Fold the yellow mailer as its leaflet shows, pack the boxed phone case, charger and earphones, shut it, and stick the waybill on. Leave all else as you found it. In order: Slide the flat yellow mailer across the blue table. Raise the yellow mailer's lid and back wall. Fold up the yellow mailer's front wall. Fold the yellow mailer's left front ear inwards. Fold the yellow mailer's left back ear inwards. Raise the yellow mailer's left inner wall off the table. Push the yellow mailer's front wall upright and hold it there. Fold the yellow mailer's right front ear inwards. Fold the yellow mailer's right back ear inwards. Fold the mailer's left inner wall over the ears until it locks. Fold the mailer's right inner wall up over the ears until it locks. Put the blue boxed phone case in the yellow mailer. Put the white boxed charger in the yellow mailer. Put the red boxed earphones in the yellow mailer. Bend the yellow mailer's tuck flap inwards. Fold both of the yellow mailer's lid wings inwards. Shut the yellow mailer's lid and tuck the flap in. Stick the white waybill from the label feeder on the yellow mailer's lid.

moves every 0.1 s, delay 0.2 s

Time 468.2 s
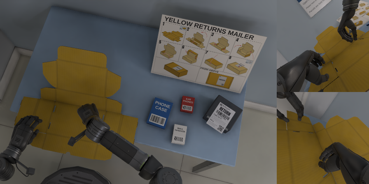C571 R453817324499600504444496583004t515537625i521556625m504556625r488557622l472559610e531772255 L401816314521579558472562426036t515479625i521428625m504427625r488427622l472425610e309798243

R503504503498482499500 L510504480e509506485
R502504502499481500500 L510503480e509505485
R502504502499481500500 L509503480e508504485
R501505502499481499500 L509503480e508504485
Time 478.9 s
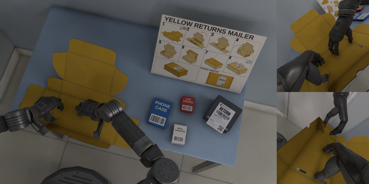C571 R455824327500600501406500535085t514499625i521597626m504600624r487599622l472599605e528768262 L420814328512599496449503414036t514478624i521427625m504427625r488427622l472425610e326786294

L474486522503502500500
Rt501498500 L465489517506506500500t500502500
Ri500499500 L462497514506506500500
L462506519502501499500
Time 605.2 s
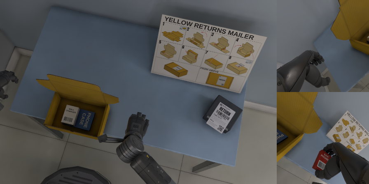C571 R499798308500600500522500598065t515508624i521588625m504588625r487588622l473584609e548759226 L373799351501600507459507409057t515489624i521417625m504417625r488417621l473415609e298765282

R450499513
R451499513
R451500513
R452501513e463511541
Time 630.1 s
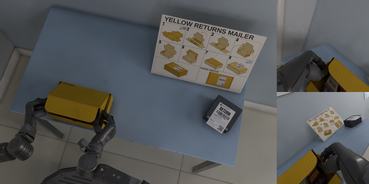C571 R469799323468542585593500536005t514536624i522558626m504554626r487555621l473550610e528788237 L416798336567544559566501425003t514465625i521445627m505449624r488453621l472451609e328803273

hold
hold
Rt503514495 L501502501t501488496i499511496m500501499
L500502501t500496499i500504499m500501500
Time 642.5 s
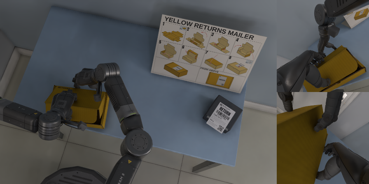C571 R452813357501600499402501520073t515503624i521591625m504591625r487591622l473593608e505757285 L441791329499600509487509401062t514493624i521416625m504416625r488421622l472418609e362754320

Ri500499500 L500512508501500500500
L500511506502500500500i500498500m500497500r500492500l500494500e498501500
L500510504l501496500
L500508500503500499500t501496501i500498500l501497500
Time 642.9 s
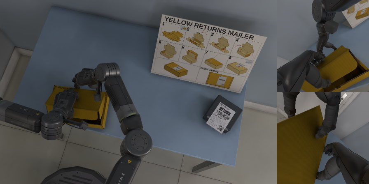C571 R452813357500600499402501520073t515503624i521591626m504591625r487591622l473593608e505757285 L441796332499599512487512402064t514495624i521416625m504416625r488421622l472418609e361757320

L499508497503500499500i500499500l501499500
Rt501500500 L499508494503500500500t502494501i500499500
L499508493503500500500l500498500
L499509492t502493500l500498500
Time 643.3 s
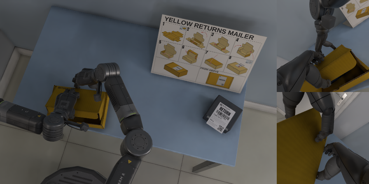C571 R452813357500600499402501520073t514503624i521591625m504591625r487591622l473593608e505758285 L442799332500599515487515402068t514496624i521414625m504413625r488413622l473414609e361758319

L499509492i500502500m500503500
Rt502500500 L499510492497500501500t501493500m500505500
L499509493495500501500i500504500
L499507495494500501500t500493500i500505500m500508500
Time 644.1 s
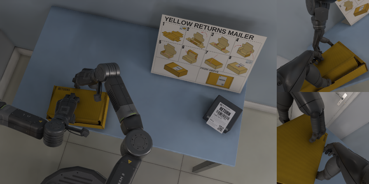C571 R452813357500600499402501520073t516503624i521591626m504591625r487591622l473593608e505758285 L441804328500599515487515402070t516494624i521411625m504408625r488413622l473411609e362761318

Rt500499500 Lt499492500m500513500
R500496500t500499500 Lt499491500m500514500
R500483504t499500500 L499498496i499507500m500515500
R501469509500501500500 L499493494i499507500
R509469508501507501500 L498492491501500500500m501515498
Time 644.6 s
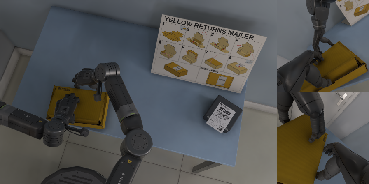C571 R452812358500600499402501520073t516502624i521591626m504591625r487591622l473593608e505757285 L441804328500599515487515402069t516495624i521412625m504409626r488413622l473411609e362761318

R518478504501514501500e522488491 L498494488503500500500t500492499i500501500m501510498
R525485500501519501500 L499499489501500500500i501496500
R526487498502519502500 L500504493496500501500t500503500m500499500
R527490497502519502500 L499508495492500501500t500507501i500496500m500498501e498501499
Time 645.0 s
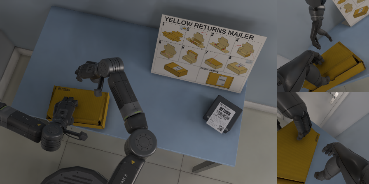C571 R457801361499600500406499534073t515503624i521591626m504591625r487591622l473593608e509752285 L440801325500598517487517402050t515486624i520418625m505423624r488413622l473411609e362761318

R527493496501519501500 L499509497490500501500i500498500m500497501
R527494495501519501500 L499508498490500501500t500504500m500497501
R527496493501518501500 L499508498490500501500m500496501
R527497492501518502500 L500506499492500500500m499495501
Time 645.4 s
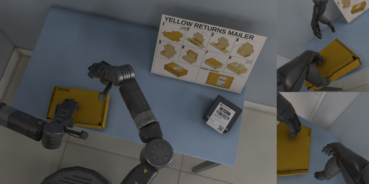C571 R468798360498600502417497556073t515503624i521591626m504591625r487591622l473593608e521750277 L440804323499600509487508401059t515491625i521414625m504420625r488413622l473411609e362761318

R527497491501519502500 L500505500493500500500m499495501
R526498490501519501500 L499504500495500501500m500495500
R525498489501518501500e519493478 L499504500497500501500m500495500
R525499488501518501500e518493477 L499502500498500500500m500496500
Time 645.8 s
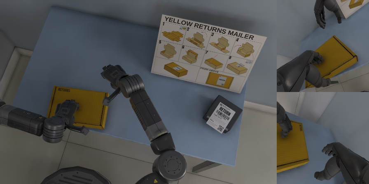C571 R481797356496600505439494579073t515503624i521591626m504591625r487591622l473593608e531749267 L441806322498600496487496401063t515493624i521413625m504416625r488413622l473411609e361763318

R525499486501519501500
R522501484501519501500
R522501482502518501500
R527500478507515500500
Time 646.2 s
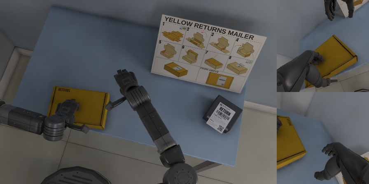C571 R492797351496600508462491592073t515503624i521591626m504591625r487591622l473593608e539746257 L441807323498600494488494401064t515492624i521413625m504413625r488413622l473411609e361763318

R534499474512513499500
R537498471514511498500
R537499472515511497500
R536499473515511497500
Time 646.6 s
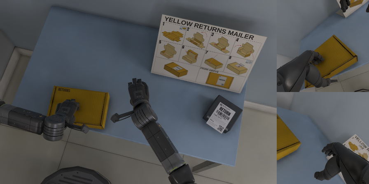C571 R505797341500598521483479596073t515503624i521591626m504591625r487591622l473593608e546747242 L441807323498600494488494401064t515492624i521413625m504413625r488413622l473411609e361763318

R536500474514511497500
R537500474514511497500 Lm500499500
R537501474515510497500
R538501474515511497500 Li501501501
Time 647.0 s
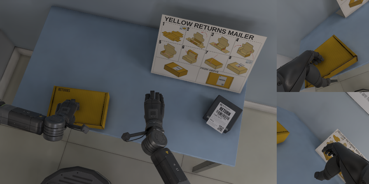C571 R521797331509591541497459591073t515503624i521591626m504591625r487591622l473593608e551748221 L441807323498600494488494401064t515492624i521413625m504413625r488413622l473411609e361763318

R538502475515511497500 Lm501500501
R537502476515511497500
R537502477515510497500 Li501501500m500501500
R538503478515510497500
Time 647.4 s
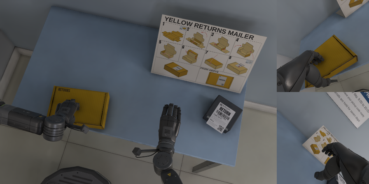C571 R538797320520579557508440580073t515503624i521591626m504591625r487591622l473593608e551744206 L441807323498600494488494401065t515492624i521413626m504412626r488413622l473411609e361763318

R538504478515511498500 Lm500501499
R538505479515511498500 Lm500501500
R538506481515510497500
R539509483515511497500
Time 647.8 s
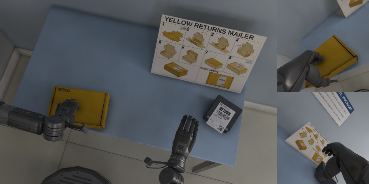C571 R555798310533564569517424563073t515503624i521591626m504591625r487591622l473593608e551741200 L440807323498600494488494401064t515492624i521414626m504413625r488413622l473411609e361763318

R539512485515511497500
R536518493515511497500e498529517
R532522501514511497500
R518514504508507498500 Li500501500
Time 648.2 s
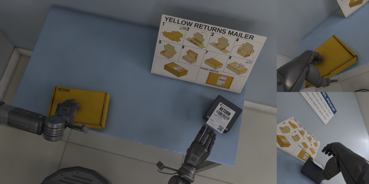C571 R573803303547546575521411541073t515503624i521591626m504591625r487591622l473593608e550746201 L440807323498600494488494401064t515492624i521413626m504414625r488413622l473411609e361763318

R506505502
R500499500500501500500
hold
R499499501t500503500i500498500m500497500r500498500l500494501 L499501499t500497500i500503500m500503500r500502500l500501500
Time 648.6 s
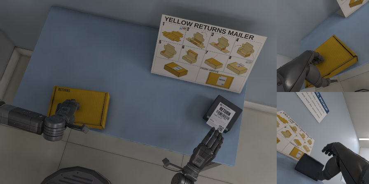C571 R580808304554538576522407530073t515503624i521591626m504591625r487591622l473593608e549756207 L441807323498600494488494401064t515492624i521414625m504414625r488413622l473411609e361763318

R503501507t500509500i500492500m500492500r500492500l500488501 L499493499t500491500i500508500m500509500r500508500l500506500
R506502512500501500500t500512500i500489500m500488500r500489500l500485501 L498484501499502500500t500488500i500512500m500512500r500512500l500510500
R508502514t500512500i500489500m500488500r500488500l500487500 L493483508500508500500t500489500i500512500m500512500r500512500l499510500
R508502515500501500500t500511500i500488500m500488500r500488500l500488500 L486488515501514500500t500490500i500512500m500512500r500512500l499510500
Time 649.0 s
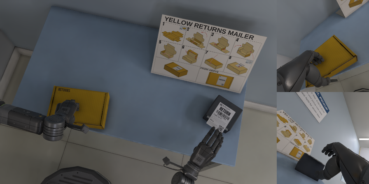C571 R581808306554538575523407530064t515508624i521586626m504586625r487586622l473584609e549757208 L441805322497600494487493401054t515488624i521418625m504419625r488418622l473415610e361763318

R508501515500501500500t500510500i500488500m500488500r500488500l500490500 L483492518502517499500t500491500i500512500m500512500r500513500l500510500
R508500513500501500500t500509500i500488500m500488500r500488500l500495500 L483493519502517499500t500491500i500512500m500511500r500512500l500511500e467488499
R505499507t500509500i500494500m500495500r500494500l500497500 L484493519501517499500t500490500i500506500m500506500r500506500l500510500e468486498
R501499502t500503500i500495500m500496500r500496500 L484493518501518499500t500496500i500504500m500504500r500504500l500505500
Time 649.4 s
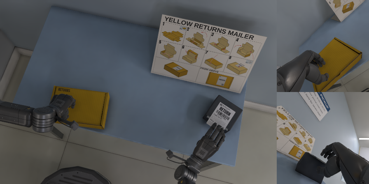C571 R585810312555538575523407530035t515521624i521571626m504571625r487571622l473569609e548761212 L435800329497600496467495406027t515475624i521433626m504434626r488433622l472428610e351758318

Rt500504500 L484493518501518499500t500496500i500502500l500504500
Rt500502499i500497499 L483493518501518499500t500498499i500503499m500502499
Rt501509498i500495499m500496499 L483493519502518499500t500493498i500505499m500502499
Rt500501500i500501500m500499500 L483493518502517499500t500499500i501500500m499500500
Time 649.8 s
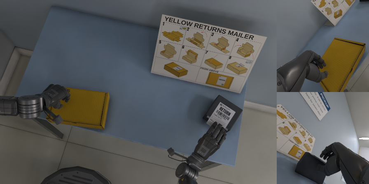C571 R586810313555538574523407530023t515527625i521565626m504566625r487566622l473568609e548762214 L429798337497600498444497417014t515469625i521439626m504439626r488439622l472436610e338753317

Ri500502501 L484493518501517499500i500499500m500499500
L485493517501516499500
Ri500501500 L490495511501510499500
L495497504501504499500
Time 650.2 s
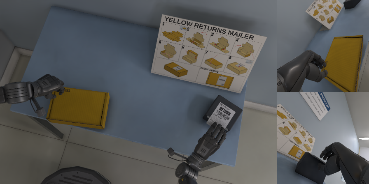C571 R586810313555538574523407530020t515529624i521565626m504564625r487565622l473568609e548762214 L423795345498600501425499434012t515467624i521440625m504440625r488439622l472437610e328750314

hold
hold
hold
hold
L499500499
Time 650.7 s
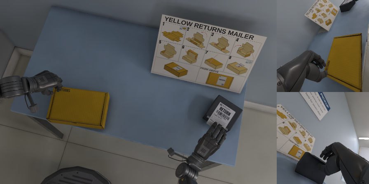C571 R586810313555538574523407530021t515529624i521565625m504564625r487565622l473568609e548762214 L421794347499600502421500439012t515467624i521440625m504439625r488439622l472437610e325750312

R498498500 L499499498
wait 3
Rt500503500i500497500m500497500r500496500l500497500
Rt500505500i500495500m500495500r500494500l500495500
Ri500495500m500495500r500494500
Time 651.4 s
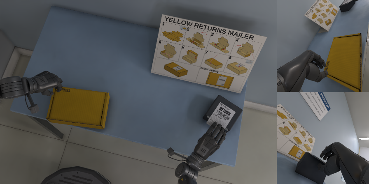C571 R586810313555538574523407530021t515529624i521565625m504564625r487565622l473568609e548762214 L421794347499600502421500439012t515467624i521440625m504439625r488439622l472437610e325750312

Rt500505500i500495500m500495500r500494500l500495500
Rt500504500i500495500m500495500r500494500l500495500
Rt500504500i500495500m500495500r500494500l500495500
Rt500504500i500494500m500499500r500494499l500495500
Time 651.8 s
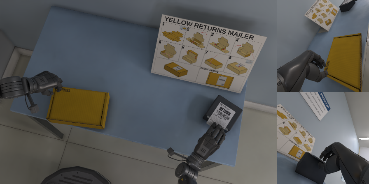C571 R586810313555538574523407530011t515534624i521560625m504559625r487559622l473563609e548762214 L421794347499600502421500439012t515467624i521440625m504439625r488439622l472437610e325750312

Rt500504500i500494500r500498499l500495500
Rt500505500i500499499l500495500
Rt500505500i500500499
Rt500504498i499494498m500498499l500495500
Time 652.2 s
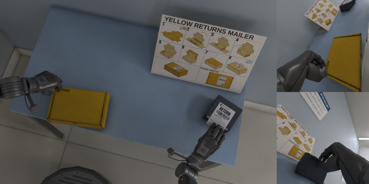C571 R586809313555538574523407530002t515538624i521555626m504556626r487554622l473556609e548762214 L421794347499600502421500439012t515467624i521440625m504439625r488439622l472437610e325750312

Rt501512495i499488497m501495498r501498499
Rt502519491i499483494m501493497r501496499
R499500499t502520491
R497500497i498484493
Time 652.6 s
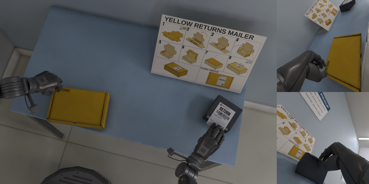C571 R586809313555538574523407530000t515541624i521555626m504556625r487554622l473552609e548762214 L421794347499600502421500439012t515467624i521440625m504439625r488439622l472437610e325750312

R495500496m500495498
R493499493r500497499
R491496489 L499499499
R487488485
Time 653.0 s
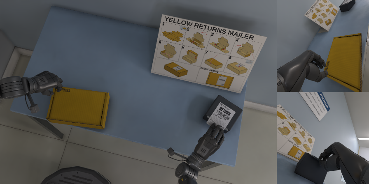C571 R586809313555537574523407529000t516542624i522554626m504554625r488553622l473550609e548762214 L421794347499600502421500439012t515467624i521440625m504439625r488439622l472437610e325750312

R483478482r501495498
R479467483500498500500
R473464490500496500500m500494497r500499500
R464469497500495500500
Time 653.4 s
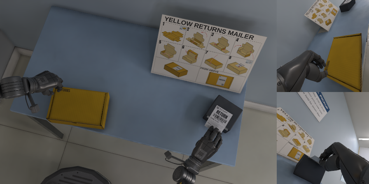C571 R582805308555538574523407530000t515544623i522553626m504555625r488551621l473550609e549756209 L421794347499600502421500439012t515467624i521440625m504439625r488439622l472437610e325750312

R457476501500494500500
R452482503500494500500
R450485503501494500500t503517493r500499500
R449488505501494500500
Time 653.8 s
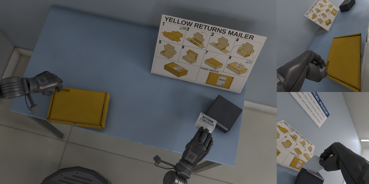C571 R567792306550538578522408532000t515544623i522553626m504555625r488549621l473550609e550747203 L421794347499600502421500439012t515467624i521440625m504439625r488439622l472437610e325750312

R449490506500494499500
R449492507500494499500
R448493507500494500500e499513513
R449494507500494500500
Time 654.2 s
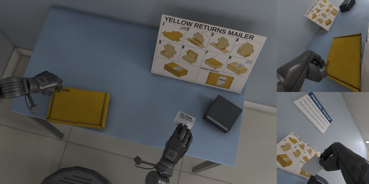C571 R546787308544538582519407533000t515543623i522553626m503554625r488549621l473550609e550748204 L421794347499600502421500439012t515467624i521440625m504439625r488439622l472437610e325750313

R449495507501494500500
R449497507500494500500
R449497508500494500500
R449498508500494500500
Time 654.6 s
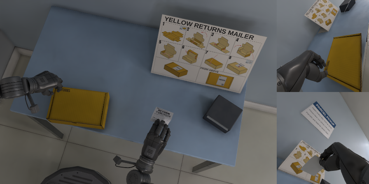C571 R524785312537538585516407534000t515543623i522553626m503554625r488549621l473550609e549756210 L421794347499600502421500439012t515467624i521440625m504439625r488439622l472437610e325750313

R449499508500494500500
R448499508500494500500e485529527
R449500508500494500500e482529528
R449501508500494500500e479529528
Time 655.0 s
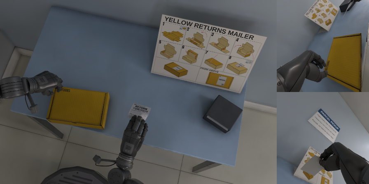C571 R502785316530538588513407536000t515543623i522553626m503554625r488549621l473550609e545768218 L421794347499600502421500439012t515467624i521440625m504439625r488439622l472437610e325750313

R449502508500494500500e476529527
R449502508501494500500e473528527
R450504508500494500500e471526526
R449505508500494500500e469524526
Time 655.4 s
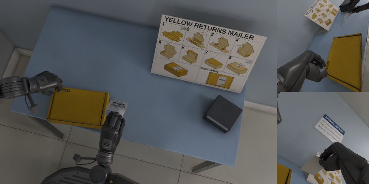C571 R480785320522538590510408537000t515543623i522553626m503554625r488549621l473550609e536781230 L421794347499600502421500439012t515467624i521440625m504439625r488439622l472437610e325750313

R450506508500494500500e468521524
R450509508500494500500e466520522
R455510507500495500500e468517519
R472507504
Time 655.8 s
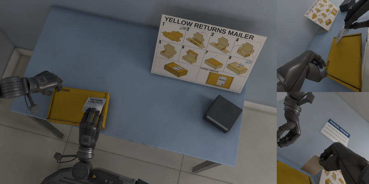C571 R458788324515538591507407537000t515543623i522553626m503554625r488549621l473550609e523791242 L421794347499600502421500439012t515467624i521440625m504439625r488439622l472437610e325750313

R491501501m501493497r500499500
R500499499
R501499498
R501499500
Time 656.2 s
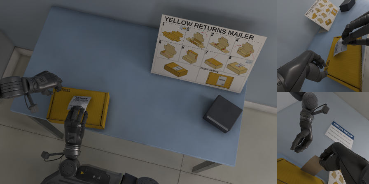C571 R445791326511538592505407537000t515543623i522553626m504554625r488548621l473550609e514796247 L421794347499600502421500439012t515467624i521440625m504439625r488439622l472437610e325750313

R503498506
R505497511
R504503507
R502510499
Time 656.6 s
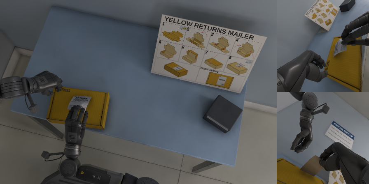C571 R446791327511538592505407538000t515543623i522553626m504554625r488548621l473550609e514796247 L421794347499600502421500439012t515467624i521440625m504439625r488439622l472437610e325750313

R500515493
R499516490 L503499498
R499516489e500503494 L521500497
R500516490e500502495 L540501495
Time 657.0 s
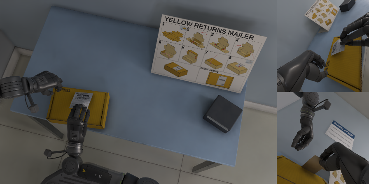C571 R447794328511538592505407538000t515543623i522553626m504554625r488548621l473550609e514796246 L421794347499600502421500439012t515467624i521440625m504439625r488439622l472437610e325750313

R500515493 L550505494
R501513496 L550510495e545505513
R500506498 L542520495
L533526496
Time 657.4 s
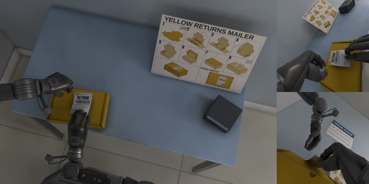C571 R446801325511538592505407538000t515543623i522553626m504554625r488548621l473550609e514798244 L435796346499600502421500439012t515467624i521440625m504439625r488439622l472437610e338751317

R499500499t503517493m500493496r500498499 L518524497
L506515498
L500510499
L499509499
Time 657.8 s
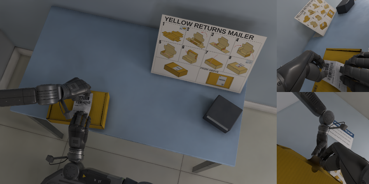C571 R446803324511538592505407537000t515543623i522553626m504554625r488548621l473550609e514798243 L449805344498600502421500439012t515467624i521440625m504439625r488439622l472437610e351756319

L498509499
Li500499501
L498509499i500499501
hold
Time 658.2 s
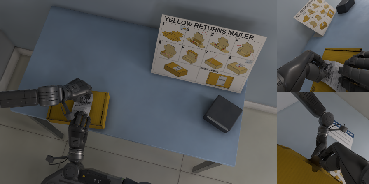C571 R446803324511538592505407537000t515543623i522552626m503554625r487547620l473550609e514798243 L449807344499600502421501439012t514467624i521440625m504439625r488439622l472437610e352757319

Rt503513495i498489496m501495498 Li500498501
R500497499t501504498i499496498m500498499r500499500 Lt501499500i500497501
R500496500t500499500i500501500m500501500r500501500l500501500
Rt500499500r500502500l500502500 Li501496501
